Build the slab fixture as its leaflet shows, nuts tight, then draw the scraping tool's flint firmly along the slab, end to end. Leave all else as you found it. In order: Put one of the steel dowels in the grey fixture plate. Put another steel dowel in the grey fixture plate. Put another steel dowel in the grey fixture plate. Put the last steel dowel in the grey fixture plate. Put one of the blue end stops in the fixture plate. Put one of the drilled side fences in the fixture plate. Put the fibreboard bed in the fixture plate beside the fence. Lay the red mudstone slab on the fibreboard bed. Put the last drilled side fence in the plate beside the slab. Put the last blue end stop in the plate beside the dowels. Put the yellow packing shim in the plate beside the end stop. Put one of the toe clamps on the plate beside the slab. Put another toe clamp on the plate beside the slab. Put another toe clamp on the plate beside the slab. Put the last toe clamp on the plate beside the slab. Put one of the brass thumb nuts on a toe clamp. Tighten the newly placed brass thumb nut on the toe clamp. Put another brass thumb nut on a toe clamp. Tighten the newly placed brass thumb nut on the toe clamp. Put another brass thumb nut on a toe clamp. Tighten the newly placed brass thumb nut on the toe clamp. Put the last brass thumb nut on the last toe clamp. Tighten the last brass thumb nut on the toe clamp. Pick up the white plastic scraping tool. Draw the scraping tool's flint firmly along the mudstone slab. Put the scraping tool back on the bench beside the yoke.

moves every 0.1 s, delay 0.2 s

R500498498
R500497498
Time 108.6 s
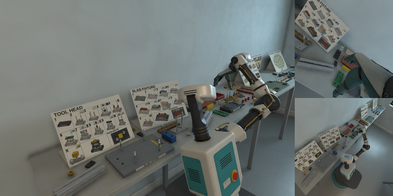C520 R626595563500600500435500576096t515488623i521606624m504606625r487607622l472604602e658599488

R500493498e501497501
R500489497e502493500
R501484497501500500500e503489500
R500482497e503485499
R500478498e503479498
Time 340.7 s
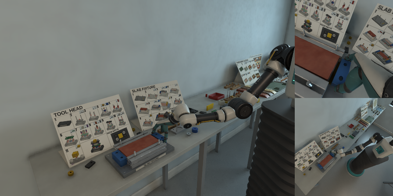C520 R512650494474594478436500577085t515498624i523598625m506598626r490543555l478542551e622602484

Rt500499500i500501500m500501500
Rt500498500i500502500m500502500
Rt500496500m500504500
Rt500493500i500503500m500506500r500498502l500499502
Ri500505499r500499503l500499503
Rt500497500i500505499m500501500r500498507l501497504
Ri500503499l501499505
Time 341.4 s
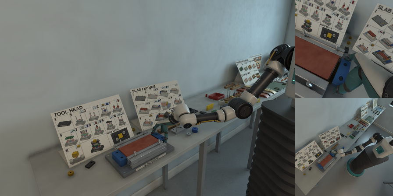C520 R512650494474594478436500577095t515493624i524602625m506602626r490542556l478541551e622602484

Ri500501500r500499503
Rr500500502l500500503
Rt500501501i500498501r500500502
Ri500496502l500500502
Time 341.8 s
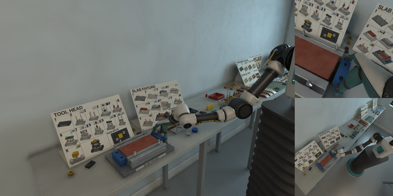C520 R512650494474594478436500577096t515489623i524607624m506604626r490540562l479539557e621602484

Rr500500502
R501495499r500500502
R501484499
R501472499
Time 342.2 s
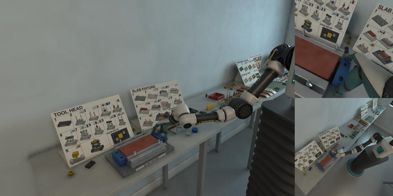C520 R512650494474594478436500577096t515491624i524603625m506604626r490540565l478539559e621602484

R501465499
R501465499
R501468499
R500474499
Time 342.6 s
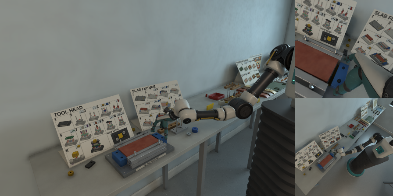C520 R512642495474594478436500577096t515491624i524603625m506604626r490540566l478539559e622602484

R501485499
R501493499
hold
R501498499
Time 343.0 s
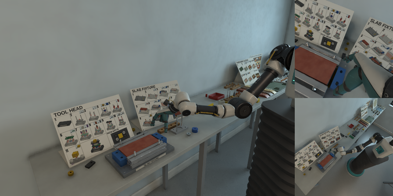C520 R512632495474594478436500577096t515491624i524603625m506604626r490540566l478539559e620601484

hold
Rm500498500
Rt500499500i497501500m499482497
Rt500498500i494502499m498453482
Rt500498500i493502499m499448462
Rt500498500i494502499m501461457
Rm501485471
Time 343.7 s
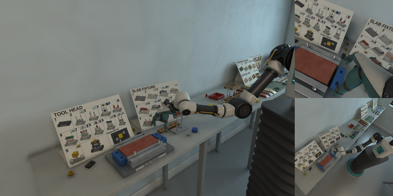C520 R512632494474594478436500577083t515489623i519604625m505569616r490540566l478539559e620601484

Ri499500500
Rm500499494
Rm501500495
R504496504501499500500t500515502i500491502
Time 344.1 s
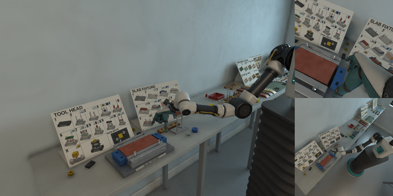C520 R512632494474594478436500577072t515488623i515606624m506544579r490540566l478539559e620601484

R510491516502497499500t500517499i500489501m500500498
R517486529503494498500t500516497i500488501
R522482538504492497500t500511490i500489493
R524482541505492497500t501512485i500487487
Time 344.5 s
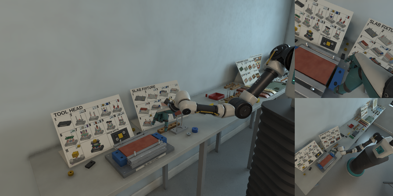C520 R514630499475595479434499575052t515502623i515595625m506544574r490540566l478539559e622603488

R525481542505492497500t501511487i501488483
R525481541505491497500t501512491i501490488
R524481541505491497500t500509497i501490495
R524482541505492498500i501490499
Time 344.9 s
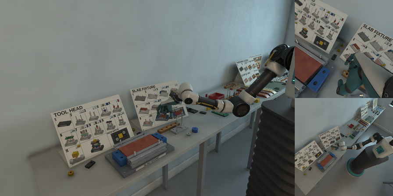C520 R522625514480596483427497568032t516515610i516580613m506544574r490540566l478539559e626605499

R523482539505492498500t500502500i500495500
R519485531504493498500i500496500
R511490516
R505496504t500502500
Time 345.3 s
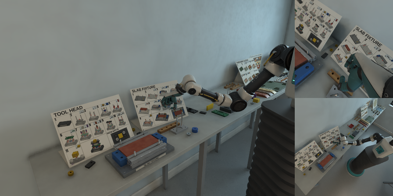C520 R530618531485598487419495559017t516524607i517569608m506544574r490540566l478539559e631605518

Rt500501499i500497499
Rt500501500i500500499
R500498499t501501500
Ri500501500
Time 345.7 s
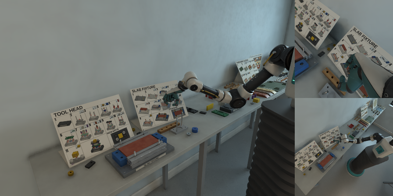C520 R533616535486598489417495556015t516525607i517567608m506544574r490540566l478539559e633603523

hold
R500498501
hold
hold
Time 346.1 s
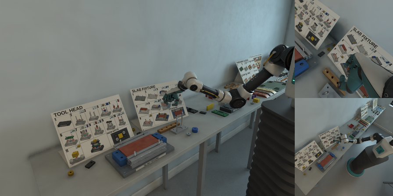C520 R533616535486598489418495556015t517526607i517568607m506544574r490540566l478539559e633603523

hold
B500500498
B500500489
B501501475
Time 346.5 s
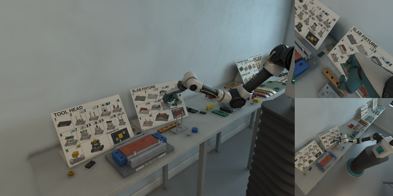C520 R532616536486598489418495556015t517526607i517568607m506544574r490540566l478539559e633603524

B501502460
B501503447
R502498498 B501503437
B502503429
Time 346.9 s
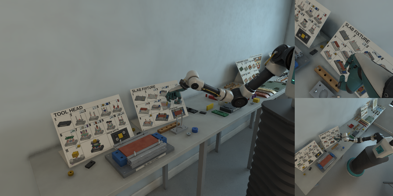C520 R540616547485598490423495563015t517526607i517568607m506544574r490540566l478539559e638603526

B502503425
B502504424
B502504426
B502503433
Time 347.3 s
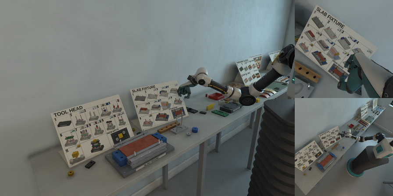C520 R566616576483598493439495579015t517526607i517568607m506544574r490540566l478539559e658603533

B501502441
B501502453
B501502466
B500501481
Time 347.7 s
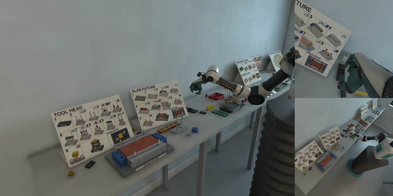C520 R589616592482598496454495589015t517526607i517568607m506544574r490540566l478539559e673603534

hold
hold
hold
hold
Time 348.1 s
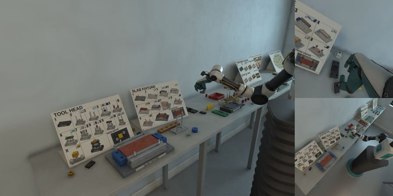C520 R594616595482598497457495590015t517526607i517568607m506544574r490540566l478539559e676603534

R512509507501497499500
R525520515503494497500
R537528522504492495500
R539530524505492496500
R539531525505492496500
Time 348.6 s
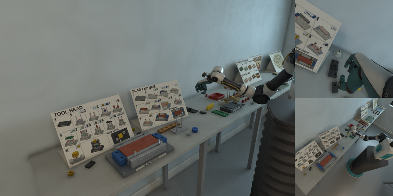C520 R598620598484599498454494588015t517526607i517568607m506544574r490540566l478539559e681603536

R539532524505491496500
R536530523505492496500
R534529521505493497500
R526527516504494497500
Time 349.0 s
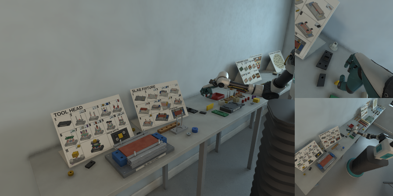C520 R615635610491599504442491581015t517526607i517568607m506544574r490540566l478539559e702598543

R519524511503496498500
R509514505
R503505501
hold
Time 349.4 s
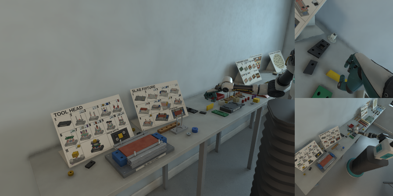C520 R624645617493599508436490576015t517526607i517568607m506544574r490540566l478539559e706596544

hold
hold
hold
hold
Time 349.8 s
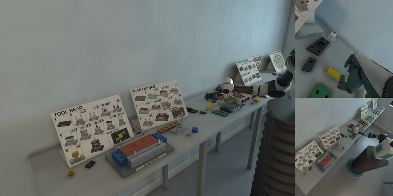C520 R625646618493599508436489576015t517526607i517568607m506544574r490540566l478539559e706596544

R500499498
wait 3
R499508499500499500500
R499517499500498500500
R500519499500498500500
R500514499500498500500
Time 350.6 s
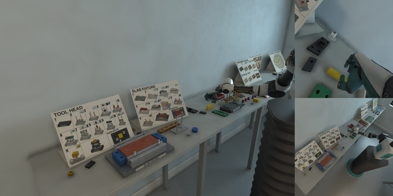C520 R625647618493599508436489576015t517526607i517568607m506544574r490540566l478539559e706597543

R500507499
hold
hold
hold
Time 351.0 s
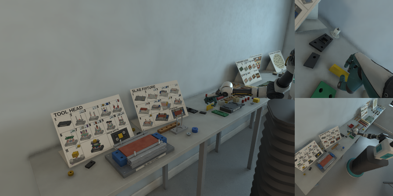C520 R625654617493599507434490574015t517526607i517568607m506544574r490540566l478539559e703599541

Rt500505500i500495501
hold
Ri500495500
Rt500502500i501494500
Ri501494500
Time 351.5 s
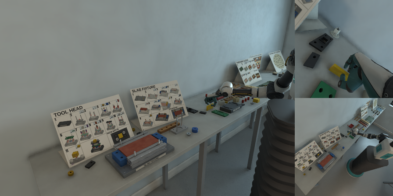C520 R625654617493599508434490574009t517530607i517564608m506543574r490540566l478539559e703599541

Rt500497500i501494500
Ri501494500
Ri501494500
Ri501494499
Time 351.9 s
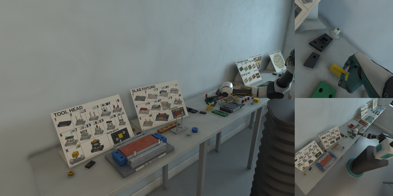C520 R625654617493599508434490574006t517529607i519557609m506543574r490540566l478539559e703599541

Rt500503499i500498498
Rt500505500i500498499
Rt500503500
Rt500500499i500496499
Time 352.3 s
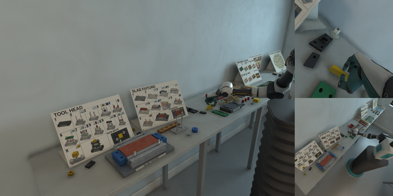C520 R625654617493599508434490574004t517529606i519552608m506544574r490540566l478539559e703599541

Rt500502498i501494496m500500497r500500497l501500498
Rt500504497i501493495
Ri501494496m500500497r500500497l501500497
Rt501505498i502492496m500500497r500500497
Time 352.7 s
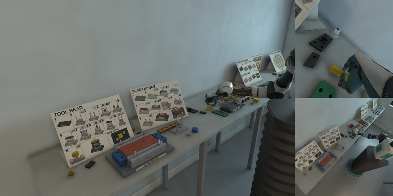C520 R625654617493599508434490574002t517531606i519552608m506544572r490540564l479540558e703599541

Rm500500497r500500497l500500498
Rt500504498m500500497r500500497l500500498
hold
Ri497492494m500500497r500500497l500501498
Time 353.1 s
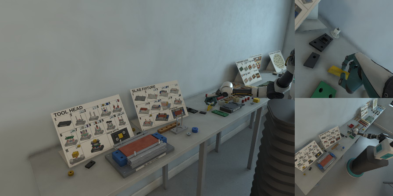C520 R625654617493599508434490574000t518533607i524553609m506544569r490540561l479540555e703599541

hold
hold
R494485495500497500500t501503496i495492494m500500497r500501498l500501498
R488471489500494500500
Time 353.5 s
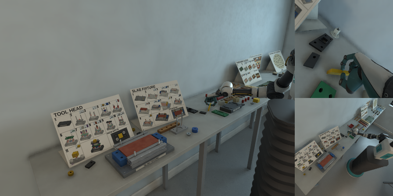C520 R625654617493599508434490574000t517533607i526552609m506544566r490540558l479541553e703599541

R478462483500490500500
R472465476500488500500t503503497i495491494m500501499r499501499
R467465473500485500500
R466467472500485500500
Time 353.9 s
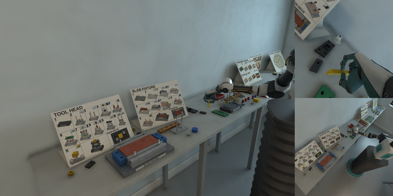C520 R618643611492599507426490566000t517533607i525552609m506544563r490541556l478541551e704597543

R467467473499485500500i498491494r500502500
R467467472499485500500
R467467473499484500500
R467467473499484500500
